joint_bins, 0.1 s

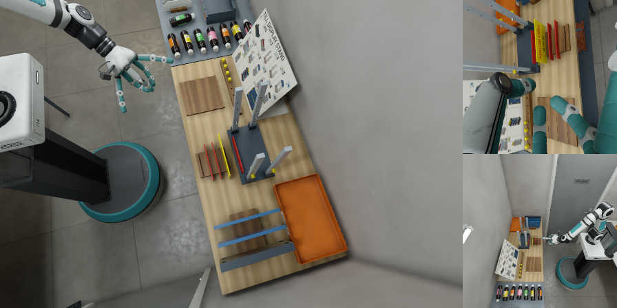R joints -18 9 133 -75 41 -34, 543 -11 354, 50 -50 -71, -19 73 -65, 29, tips 0 -22 147, 112 -37 129, 13 18 147, -13 18 146, -113 -37 129. Torso joints 838. Base. Camera 677 -525 1026, 11 29 -95, 96 -26 3

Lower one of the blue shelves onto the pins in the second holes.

144 114 134 125 113 131 47 128 128 128 128 128 128 128 128 128 128 128 128 128 128 128 128 128 128 128
